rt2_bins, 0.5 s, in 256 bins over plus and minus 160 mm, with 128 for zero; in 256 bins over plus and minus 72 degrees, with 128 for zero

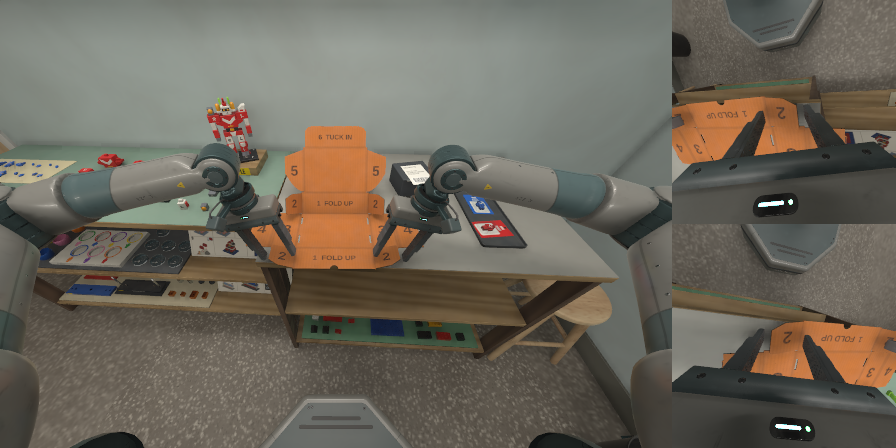R 497 -146 28, 0 25 -97, 1 97 25, 72. L 500 155 29, -1 -24 -97, 1 97 -24, 72. Base. Head 0 45. Camera 137 0 499, 71 0 -71, 0 -100 0

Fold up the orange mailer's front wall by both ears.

0 127 144 146 153 122 124 112 127 113 146 103 122 132 111 128 128 128 128 128
